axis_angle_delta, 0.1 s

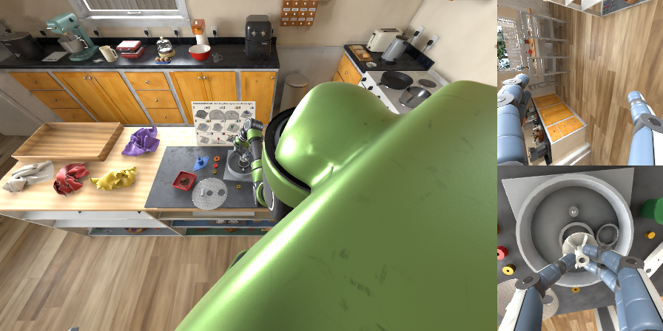R 460 -541 129, -6 -4 -100, -84 -54 8, 6, tips 0 -12 145, 12 11 146, -12 11 147. L 404 405 269, 71 41 -57, -49 -28 -82, 126, tips 0 75 145, 12 -74 147, -12 -74 147. Base. Head -54 56. Camera 69 -62 922, 33 -45 -83, -81 -59 0

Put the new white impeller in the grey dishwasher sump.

right position: 0.4 0.2 0.0; rotation: -0.68 0.72 0.15 0.2; gripper: 0.0; thumb: 0.0 0.8 -0.3; index: 0.0 -0.6 -0.2; middle: 0.0 -0.8 -0.4
left position: 0.4 0.2 -0.2; rotation: -0.41 0.89 -0.20 0.1
head: 0.1 0.0
